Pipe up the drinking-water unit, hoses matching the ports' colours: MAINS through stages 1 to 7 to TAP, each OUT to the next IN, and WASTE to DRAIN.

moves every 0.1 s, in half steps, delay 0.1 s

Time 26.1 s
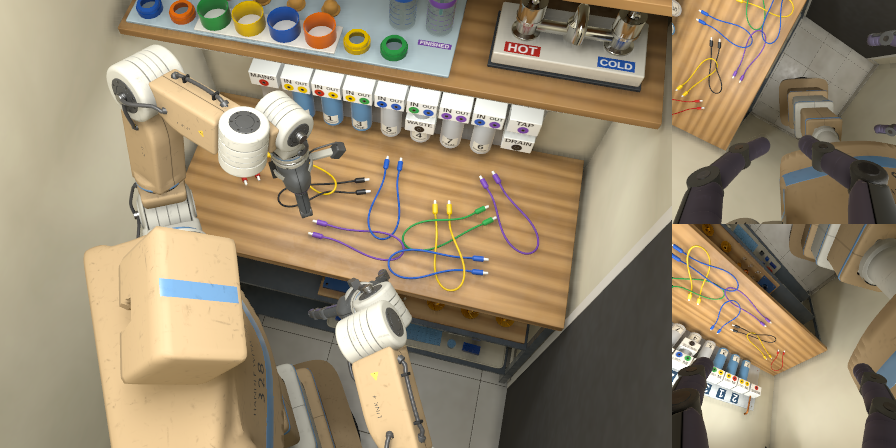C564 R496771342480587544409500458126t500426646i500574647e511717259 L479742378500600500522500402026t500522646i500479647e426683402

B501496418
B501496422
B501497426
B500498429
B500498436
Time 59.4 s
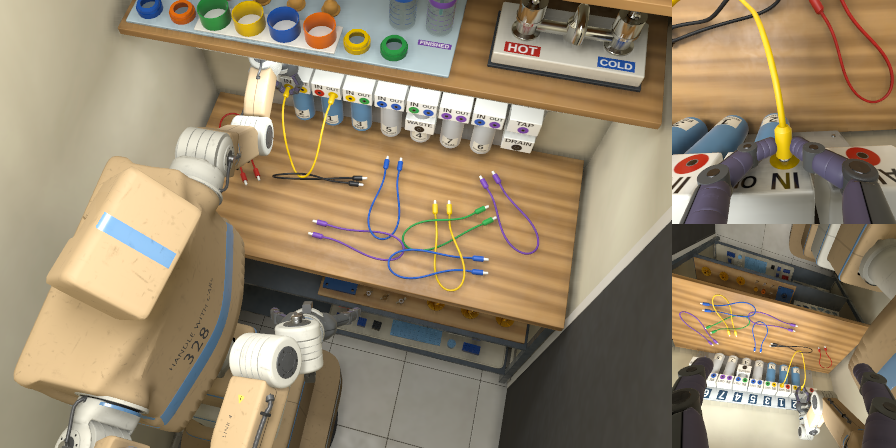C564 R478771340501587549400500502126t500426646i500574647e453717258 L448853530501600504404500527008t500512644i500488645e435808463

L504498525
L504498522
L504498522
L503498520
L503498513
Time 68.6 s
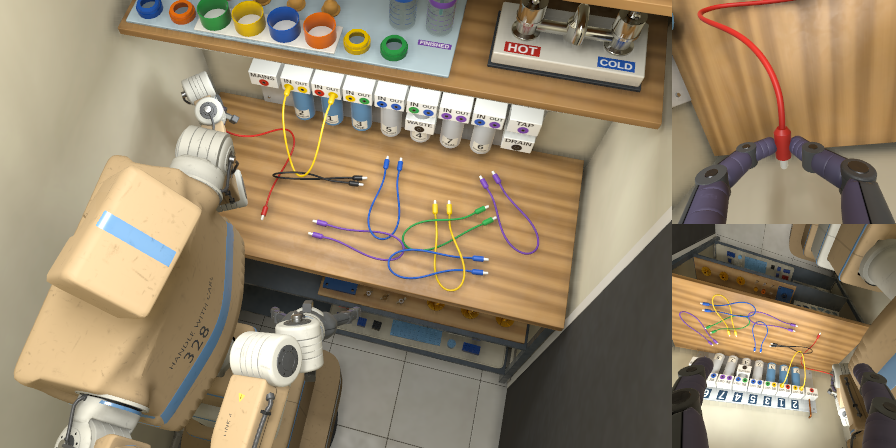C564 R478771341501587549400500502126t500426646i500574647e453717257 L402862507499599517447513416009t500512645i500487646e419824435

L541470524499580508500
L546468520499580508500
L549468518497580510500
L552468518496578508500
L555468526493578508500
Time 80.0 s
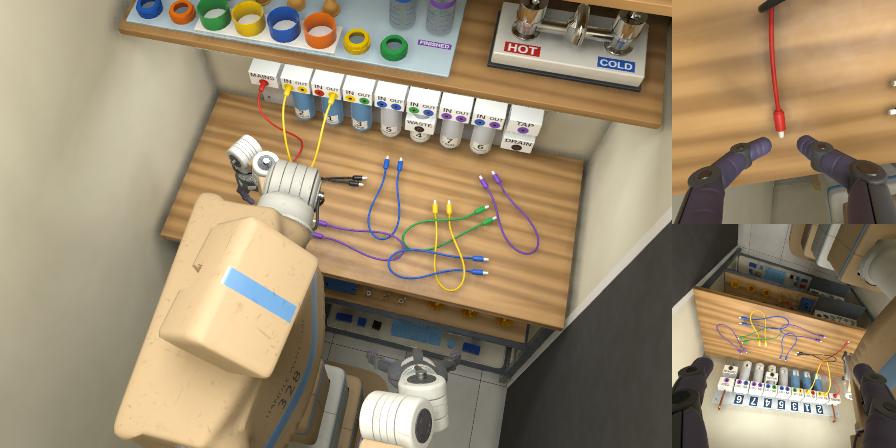C564 R521771320501587549400500502126t500426646i500574647e496717237 L424888455497599489595499468023t500520646i500481646e455825403

L491530494
L496514498501500502500
hold
hold
L498498497
hold
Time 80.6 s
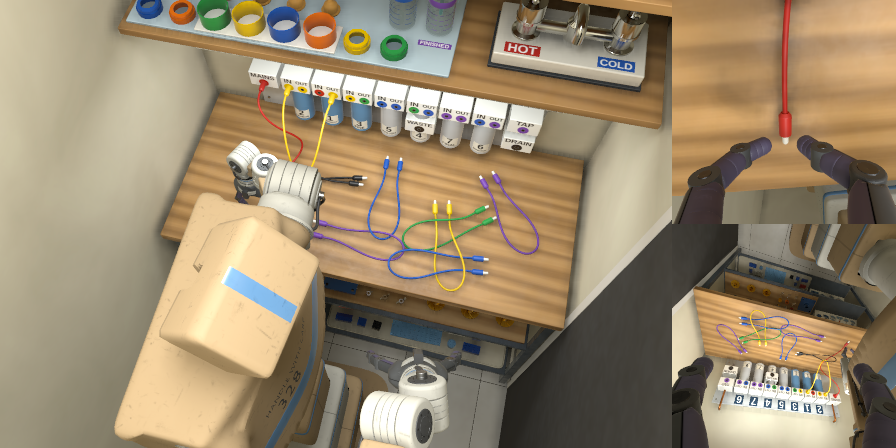C564 R521771320501587549400500502126t500426646i500574647e496717237 L424891455496599490595500468023t500520646i500481646e456825404

hold
L499498498
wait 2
L499506496
L501516494
L499528496499502498500
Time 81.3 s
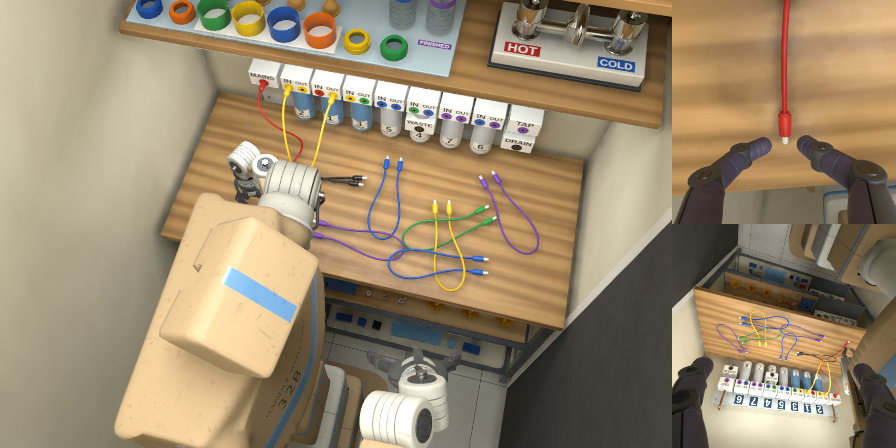C564 R521771320501587549400500502126t500426646i500574647e496717237 L424892455496599490595500468023t500520646i500481646e457825404

L499534498499504498500
L499532498500504500500
L499526498
L497518500
L497510500
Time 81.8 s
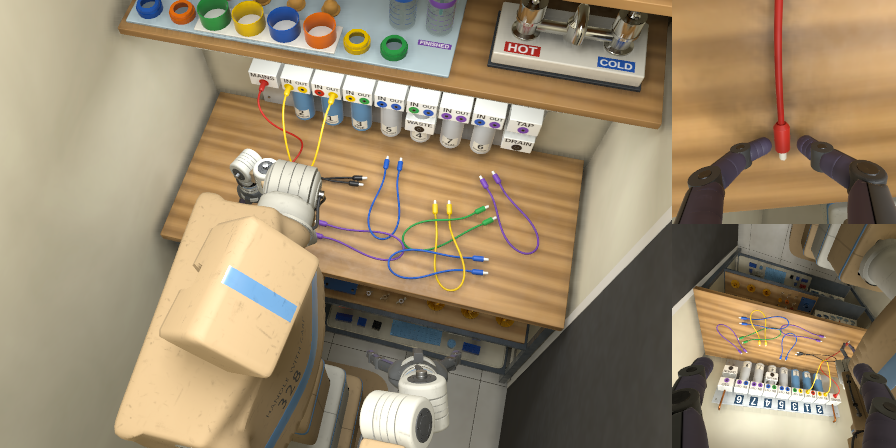C564 R521771320501587549400500502126t500426646i500574647e496717237 L424900454496599489594500466023t500520646i500481646e460825408

L498504497
hold
Lt500497499i500505499
Lt500491497i500513495
Lt500485494i500522491
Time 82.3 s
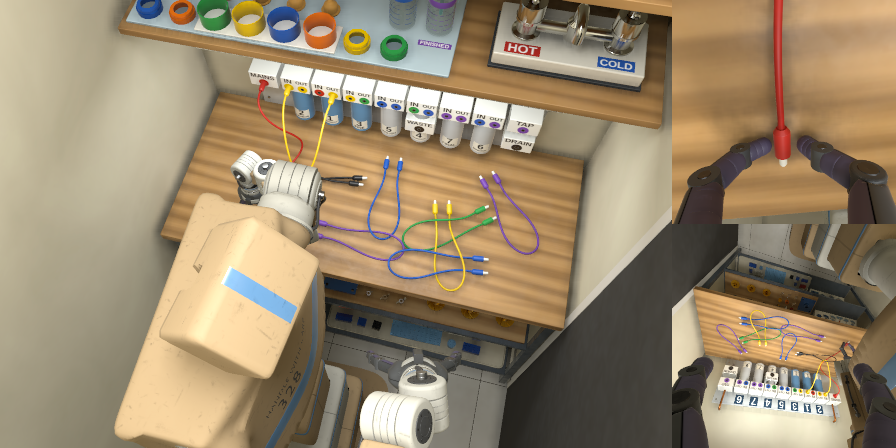C564 R521771320501587549400500502126t500426646i500574647e496717237 L424901454496599489594500466015t500517644i500485645e460825408

Lt500479491i500529485
L497496500t500479490i500528484
L499482498t500479490i500528485
L499462498502502499500t500479490
L501436502500520497500
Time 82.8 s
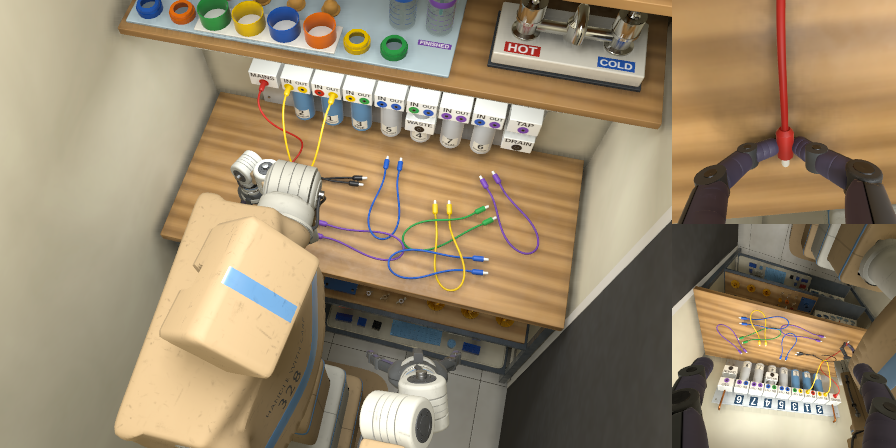C564 R521771320501587548400500502126t500426646i500574647e496717237 L424899454496599489594500466009t500514644i500488644e460825406

L509416506501542494500i500529484
L524416515501560492500
L539426525503570490500
L551440534503576490500
L552454535504578492500
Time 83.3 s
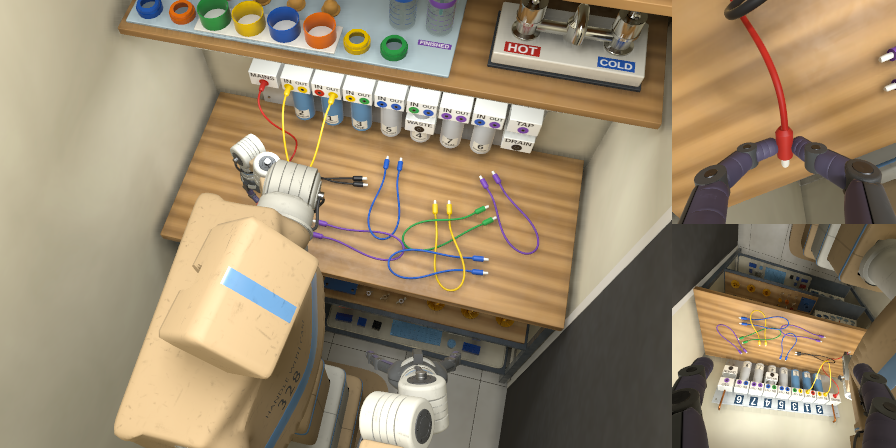C564 R521771320501587549400500502126t500426646i500574647e496717237 L432879460497600493564497423009t500514644i500488644e455825401

L554460537504580492500
L551464534505578494500
L548466533506578495500
L546466533506578495500
L542466536505578496500
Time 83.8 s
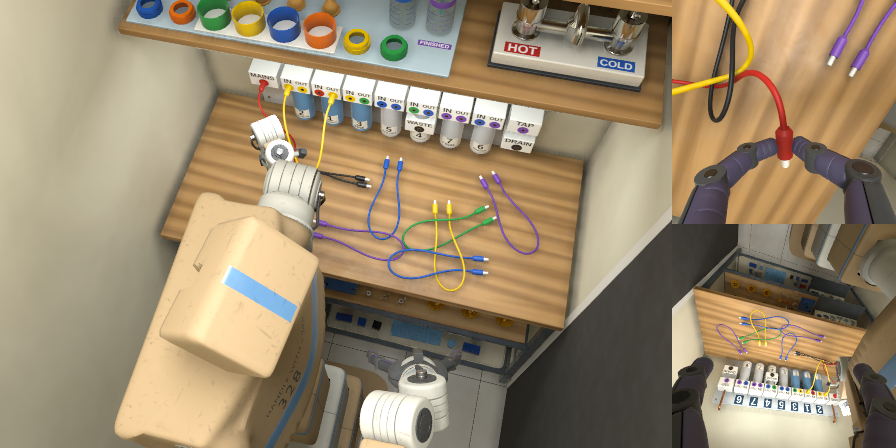C564 R521771320501587548400500502126t500426646i500574647e496717237 L445871468498600499504499400009t500514644i500488644e460825405

L542466538506578498500
L537466542506580498500
L534466544506578498500
L531464550507580500500
L526464551508578501500
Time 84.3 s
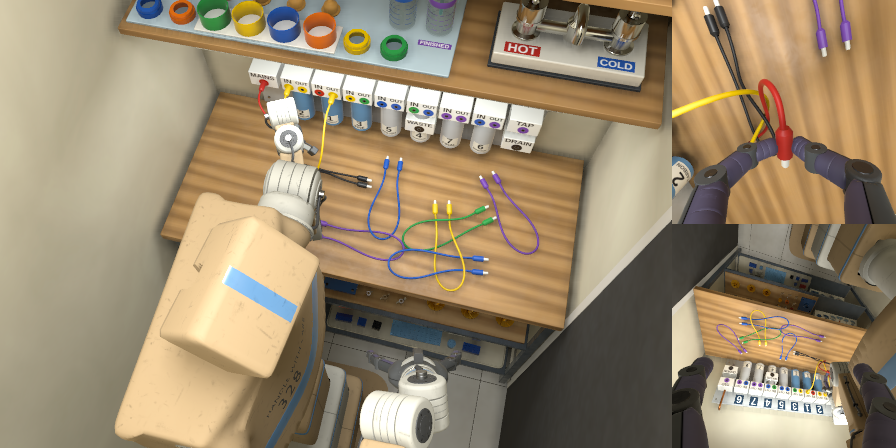C564 R521771320501587549400500502126t500426646i500574647e496717237 L456863480501600504437503422009t500514644i500488644e466824415

L523464556507578502500
L522462559508578504500
L520464563508576504500
L521464570509576506500
L521468580509574506500
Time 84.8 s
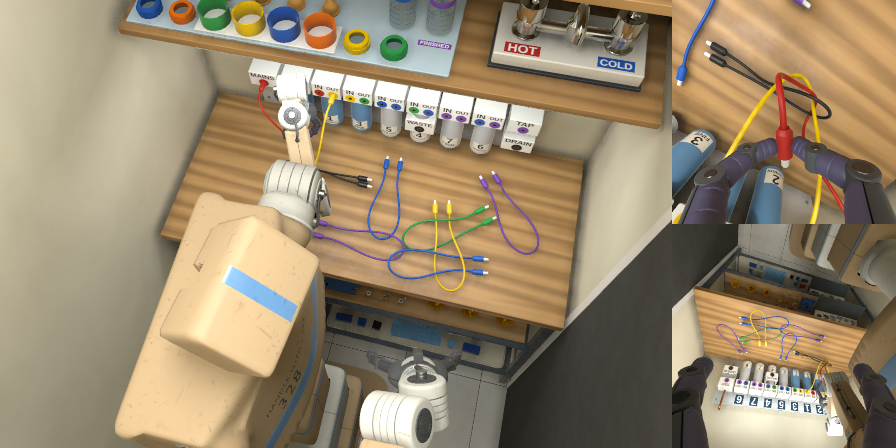C564 R521771320501587549400500502126t500426646i500574647e496717237 L462854496502600510402504482009t500514644i500488644e470818429

L520474583509566506500
L519490581505548504500
L518504569504528502500
L511512547
L505512526
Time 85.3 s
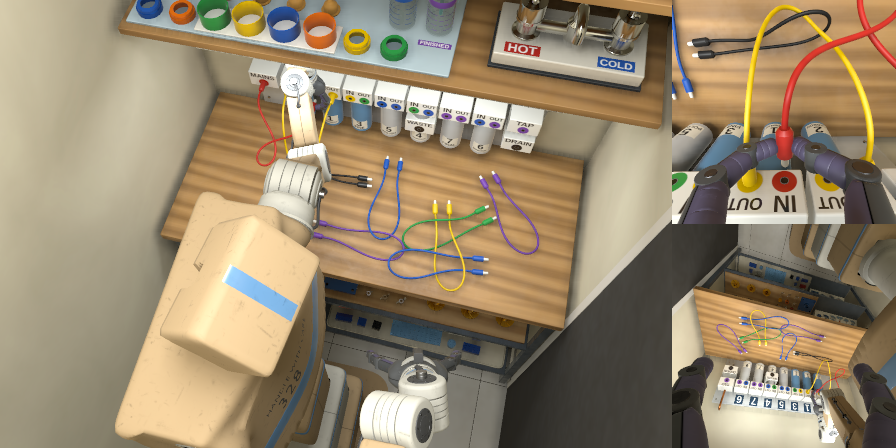C564 R521771320501587549400500502126t500426646i500574647e496717237 L468852517503599513404500527009t500514644i500488644e469808443

L500508510
hold
hold
hold
hold
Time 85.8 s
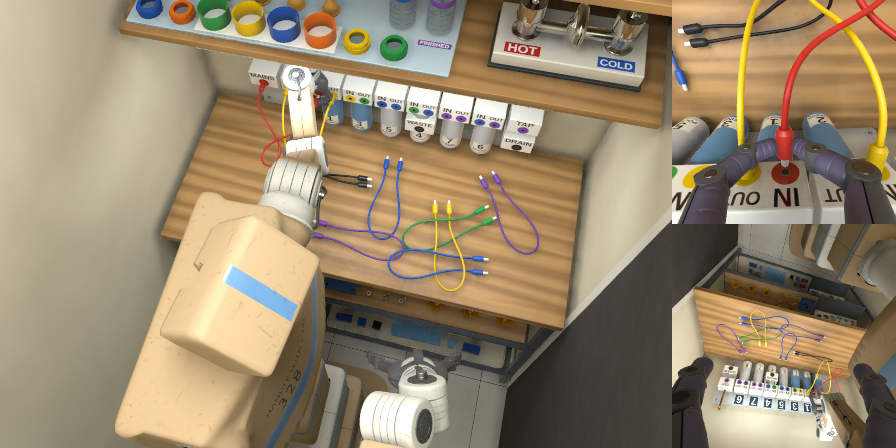C564 R521771320501587549400500502126t500426646i500574647e496717237 L469853519503599514403500526009t500514644i500488644e468807444

hold
L498496501500498500500t500476487i500535478
L500496507t500467479i500545465
L501496512500498500500t500466477i500546463
L501496512t500465477
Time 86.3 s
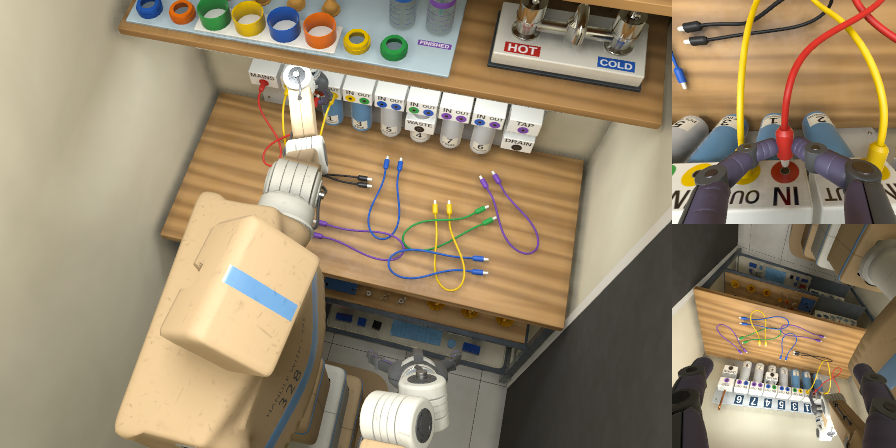C564 R521771320501587549400500502126t500426646i500574647e496717237 L469853520503599514403499525008t500513644i500489644e468806446

L501496512i500546463
L501496512
L503494513
L502494516
L503496520
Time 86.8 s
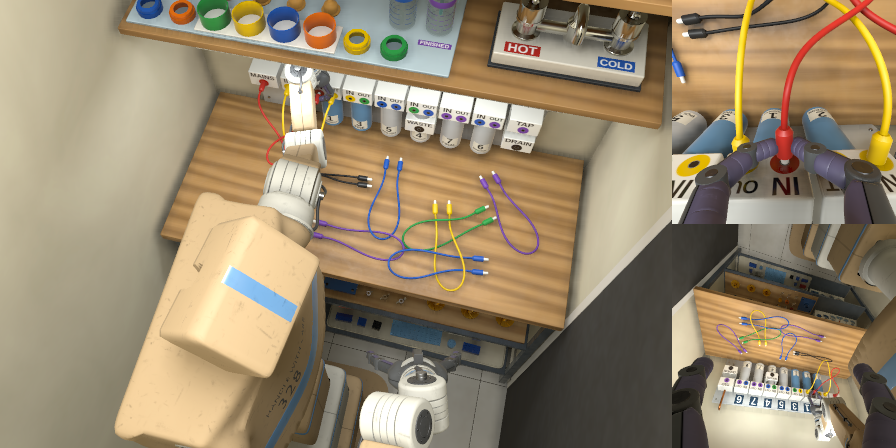C564 R521771320501587549400500502126t500426646i500574647e496717237 L470853523503599513403500524008t500513644i500488644e468803449

L504496522
L504496525
L504496525
L504496525
hold
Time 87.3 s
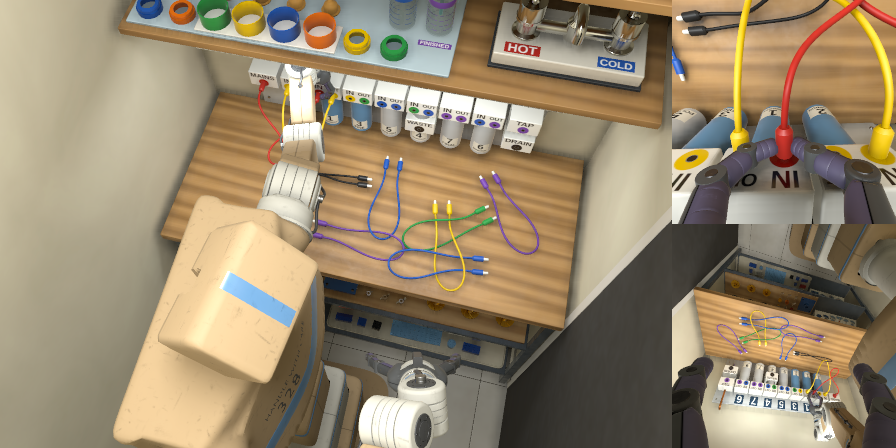C564 R521771319501587549400500502126t500426646i500574647e496717237 L470853524503599512403500525008t500513644i500488644e467800451

L502496516
L500496507
L497496500
L496496495
L496496495
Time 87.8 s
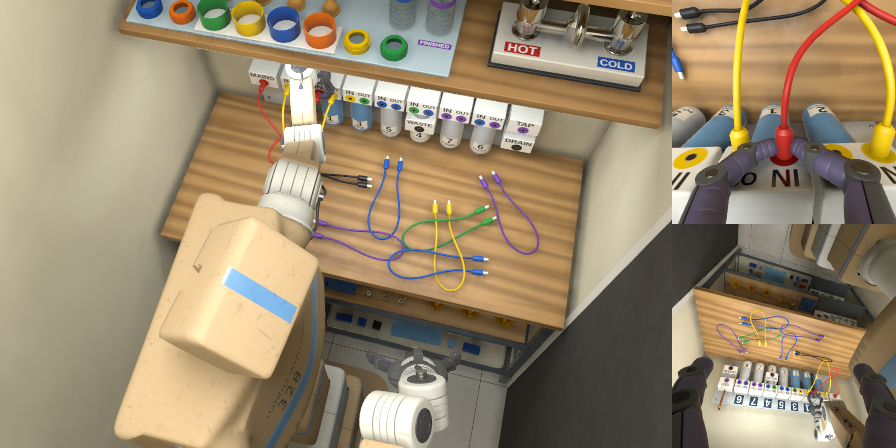C564 R521771320501587548400500502126t500426646i500574647e496717237 L470853524503599513403499525008t500513644i500488644e468802449

L496496495
hold
hold
Lt500473484i500538474
L498494497t500490496i500515494
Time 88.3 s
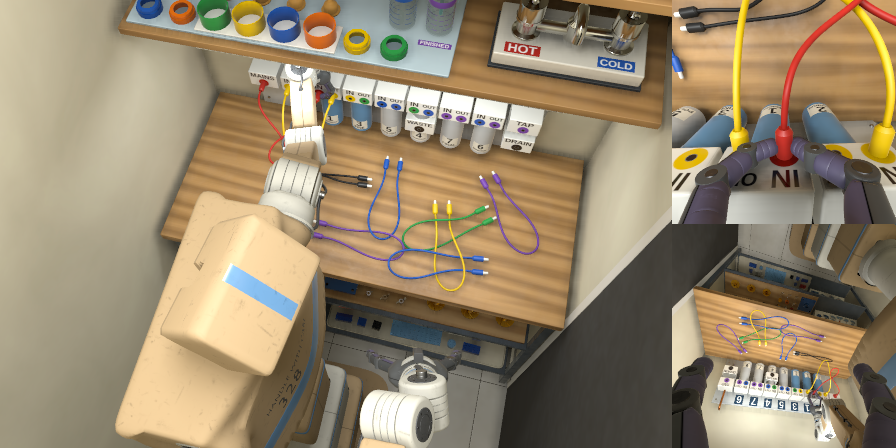C564 R521771320501587548400500502126t500426646i500574647e496717237 L470853524503599514403500525008t500513644i500488644e468803449

Lt500501500i500499500
L496492498t500503500i500497500
L494486492t500503500i500497500
L493476480503500500500
L486464455510498500500t500501500i500498500
L480456427520494500500t500502501i500497501
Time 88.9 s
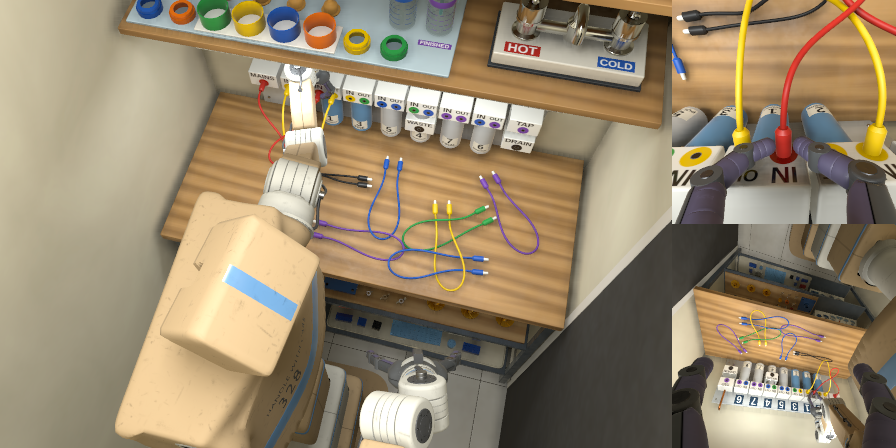C564 R521771320501587548400500502126t500426646i500574647e496717236 L469850522503599515403499524016t500517644i500484645e469807444

L474460404530490500500t500504501i500496501
L472470391536486500500t500504501i500496501
L468476383534484502500t500503501i500497501
L467480382527484502500i500498501
L467490384513482500500
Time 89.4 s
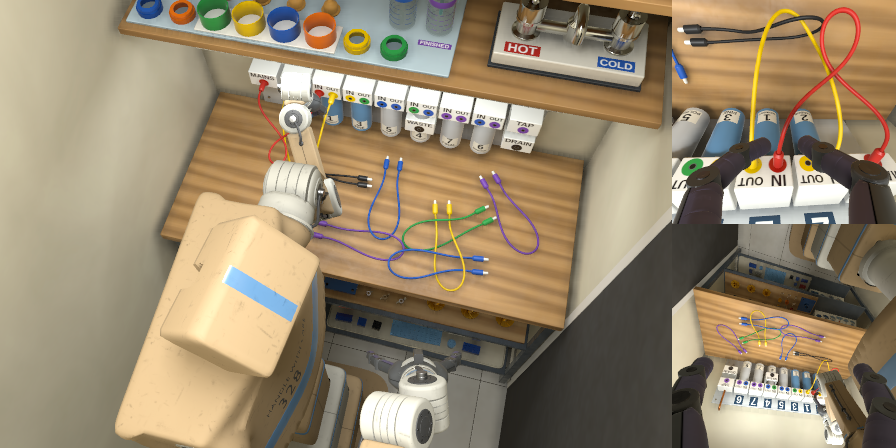C564 R521771320501587548400500502126t500426646i500574647e496717237 L462841493498590544401492511026t500522646i500479646e478824412

L466506390499482498500
L468530399483482498500i500499500
L469552403469482496500e502504450
L471566413461484495500e493502468
L476572425461488495500e486502478
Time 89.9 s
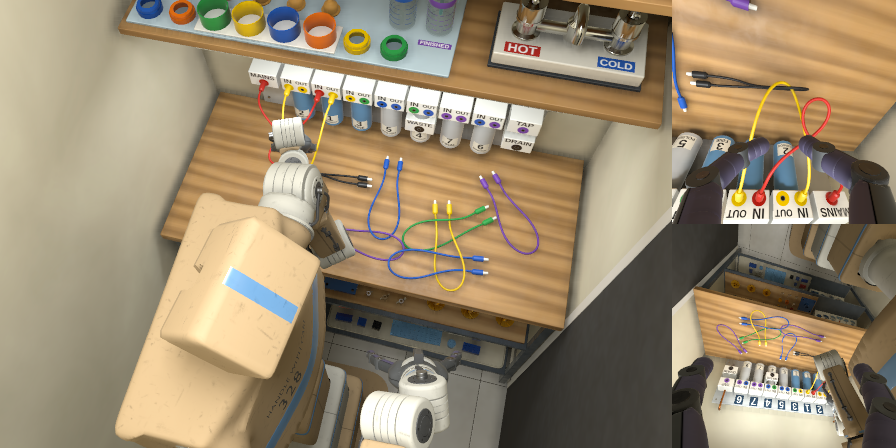C564 R521771320501587548400500502126t500426646i500574647e496717237 L455849469495594532400495498027t500522646i500478646e481825396

L479566440469492496500
L483554452482494496500
L487536467492498499500
L491522479497500500500
L494510489
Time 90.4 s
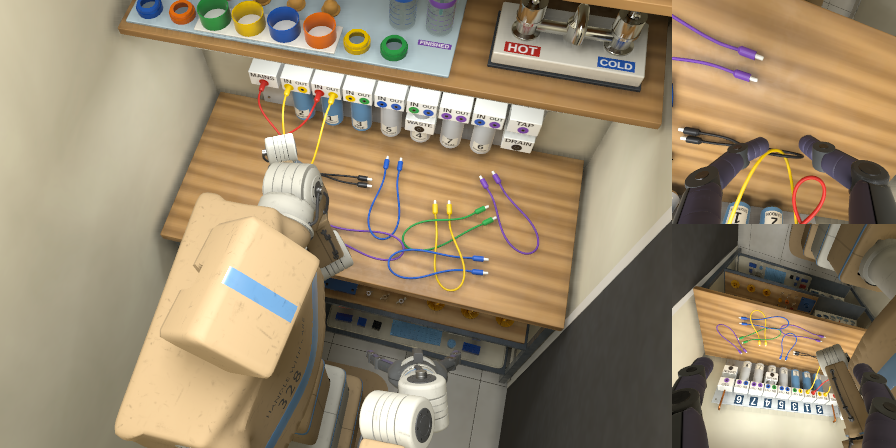C564 R521771320501587549400500502126t500426646i500574647e496717237 L451863456496599514400497493027t500522646i500478646e480825389

L498502497
hold
hold
hold
hold
B502500500
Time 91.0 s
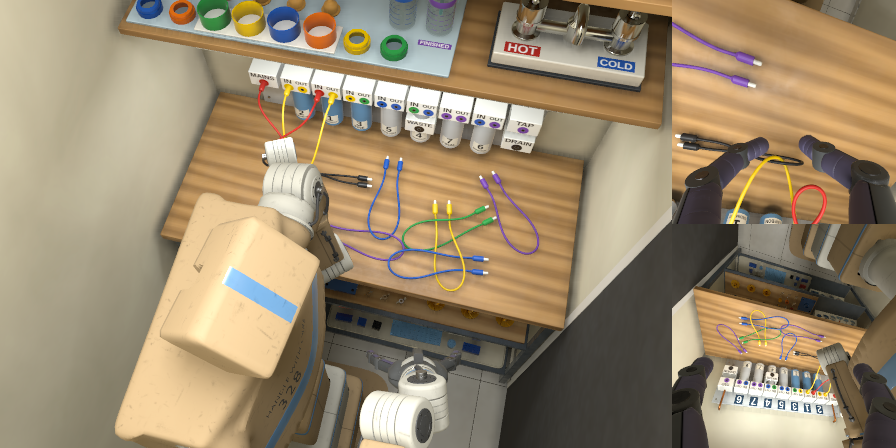C564 R521771320501587549400500502126t500426646i500574647e496717237 L451864455496599513400497493027t500522646i500478646e480825389

B506501500
B513503500
B521505500
B528506499
B534508499
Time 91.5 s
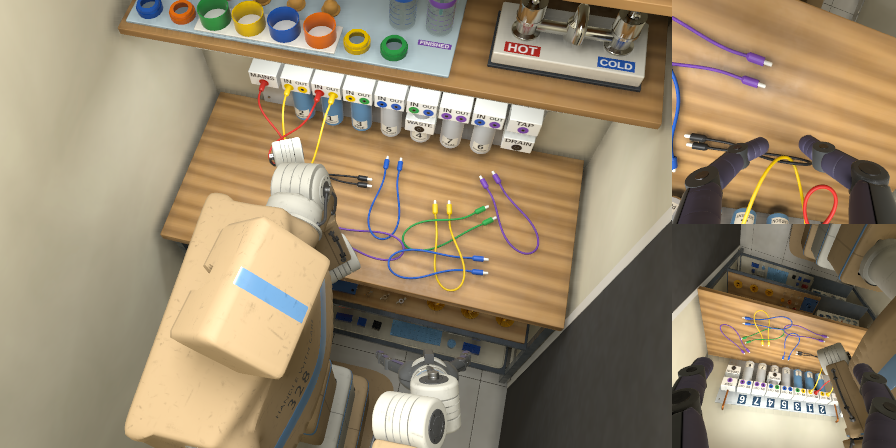C564 R529771320502587549400500502126t500426646i500574647e504717237 L459864455496599514400497493027t500522646i500478646e488825389

B538509499
B542509500
B545510500
B546510499
B547511499
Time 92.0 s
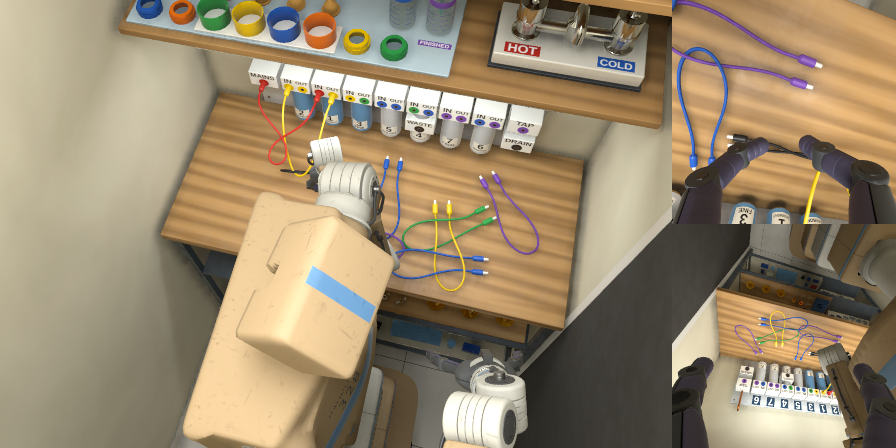C564 R555771319501587548400500503126t500426646i500574647e526717237 L485864455496599514400497493027t500522646i500478646e511825388

B548511499
R499498498 B545510500
B542509500
B538508499
B531507499
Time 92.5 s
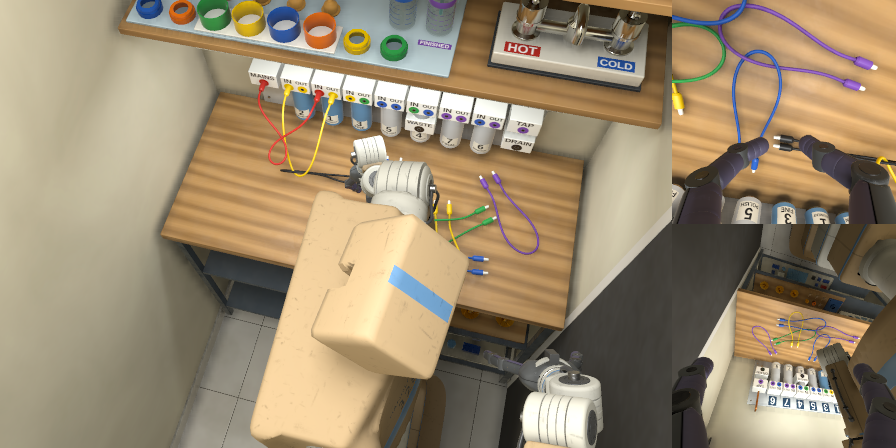C564 R576771319501587548400500503126t500426646i500574647e549717236 L507864455496599513400497494027t500522646i500478646e534825388

B526506500
B520505500
B513503500
hold
hold
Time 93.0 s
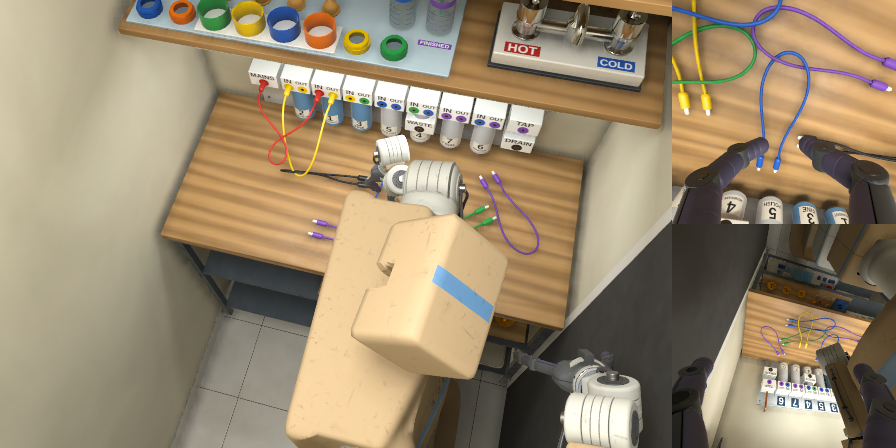C564 R585771319501587548400500503126t500426646i500574647e559717236 L516864455496599513400497494027t500522646i500478646e544825388

hold
hold
hold
hold
hold
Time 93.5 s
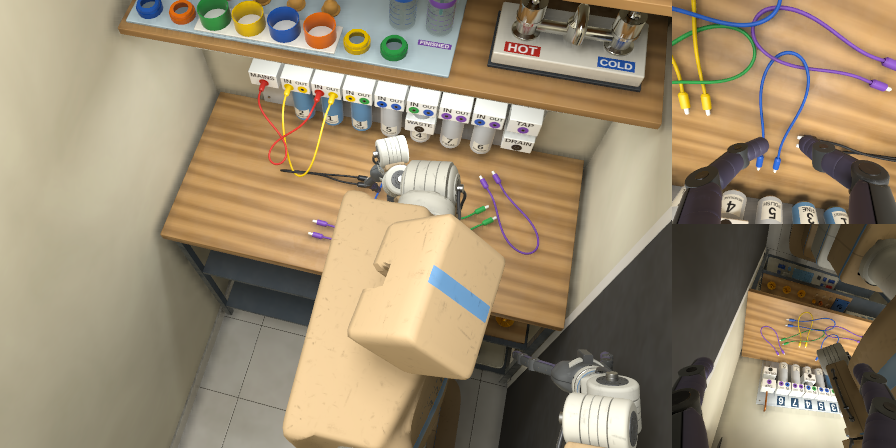C564 R585771319501587549400500503126t500426646i500574647e559717236 L516864455496599514400497494027t500522646i500478646e543825388

hold
hold
L501500514
L507502532
L517508562500498500500
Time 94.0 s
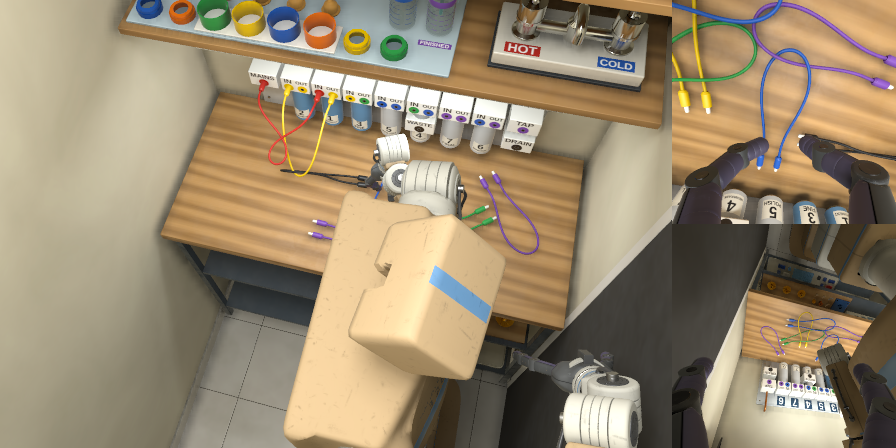C564 R585771319502587549400500503126t500426646i500574647e559717236 L517865459496599513400497493027t500522646i500478646e542826390

L528514589503494500500
L543518608504492499500
L557518610507490500500
L582520584507488500500
L605520545509486498500
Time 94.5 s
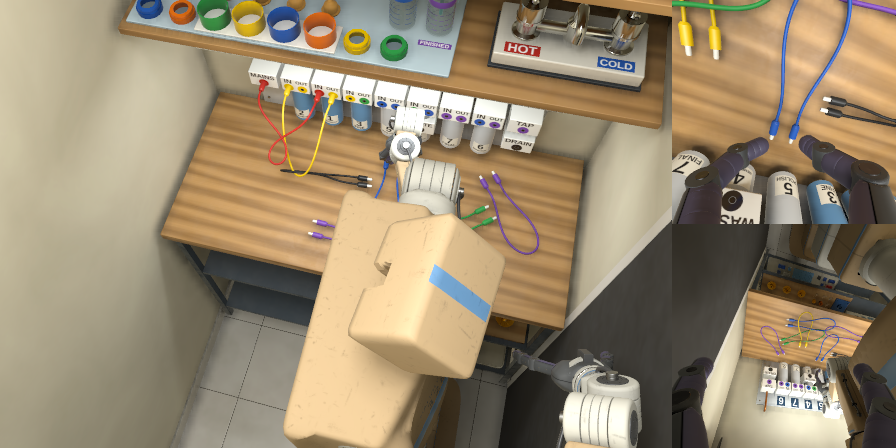C564 R585771319502587548400500503126t500426646i500574647e559717236 L533871484493598516401496484027t500522646i500478646e531825408

L623520506509486498500
L627518478509486498500
L630518466509484498500
L629518464508484497500
L630518466506486495500
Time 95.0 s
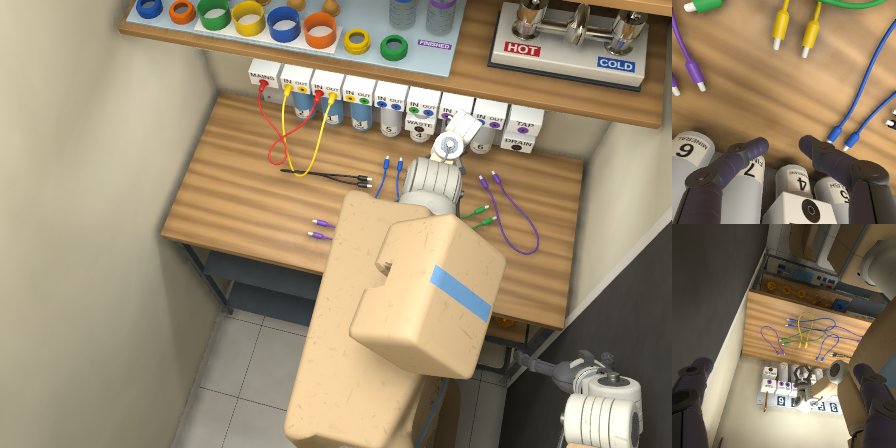C564 R585771319501587549400500503126t500426646i500574647e559717236 L563876480490597522404496472027t500522646i500478646e528824413

L628518473506488495500
L627522491506490495500
L617528511505490496500
L590538522503492498500
L557546522503496498500
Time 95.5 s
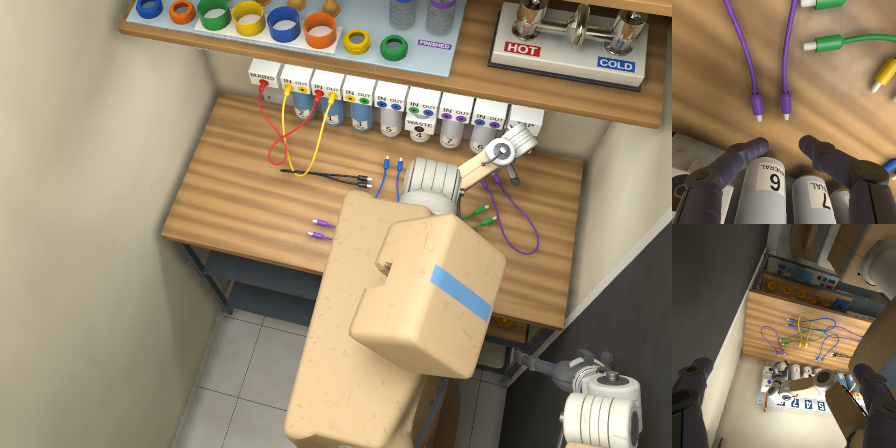C564 R585771319502587548400500503126t500426646i500574647e559717236 L593884479488596525407498463027t500522646i500478646e545818425

L528540514
L508524504
L499510498
hold
L499498498
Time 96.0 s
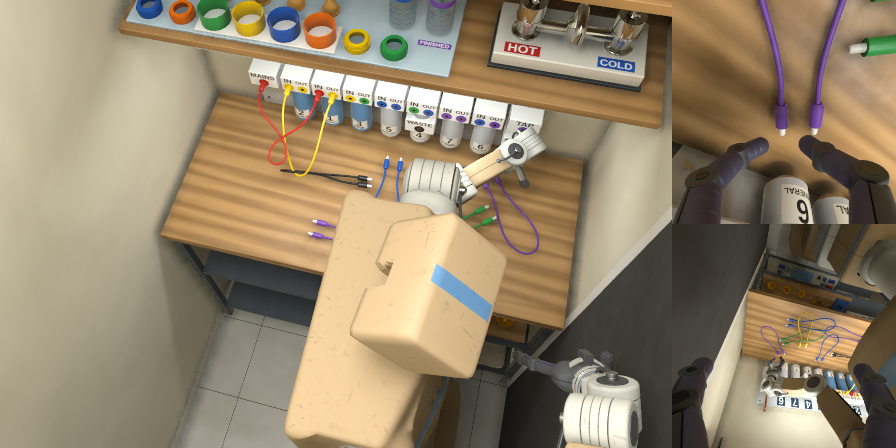C564 R585771319502587549400500503126t500426646i500574647e558717235 L597891481489596526407500462027t500522646i500478646e550816427

hold
hold
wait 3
L496494498
hold
hold
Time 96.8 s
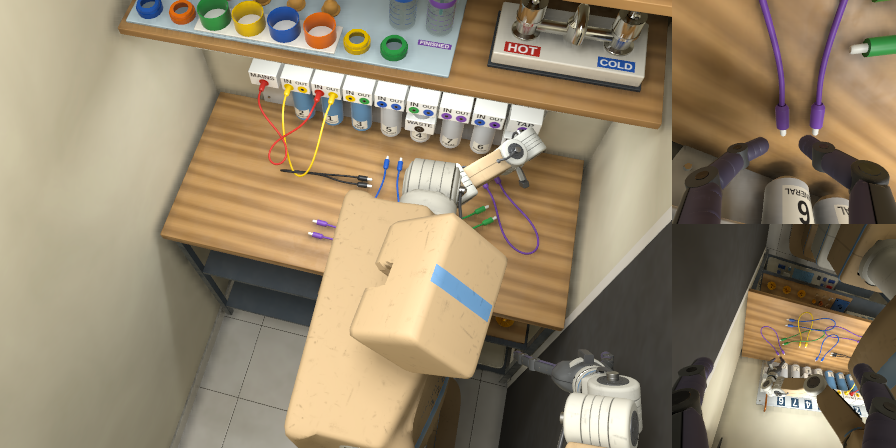C564 R585771319501587549400500503126t500426646i500574647e559717236 L597891481489596526407500462027t500522646i500478646e550816427

L499496498
hold
L499500498t500497499i500505499
L497510500t500487495i500519493
L499520498499500498500t500495499i500508498
L499528498t500487495i500519492
